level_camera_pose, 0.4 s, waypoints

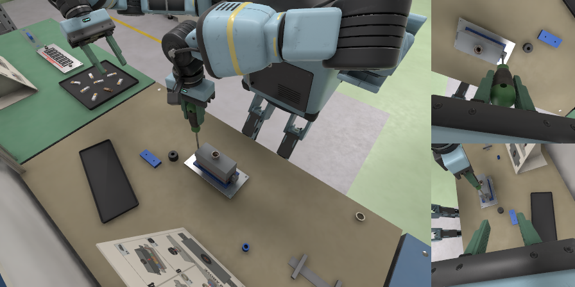R -271 338 529, 46 75 -47, -71 -1 -70, 49. L -63 447 449, 1 100 0, -86 1 50, 33. Base. Camera 1504, -1 78 62, 100 1 0
R432584382546575453429499430049 L484612362501600500414501550033 B500500500

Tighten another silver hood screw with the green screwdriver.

R432585382 L485612362500600500407500463000
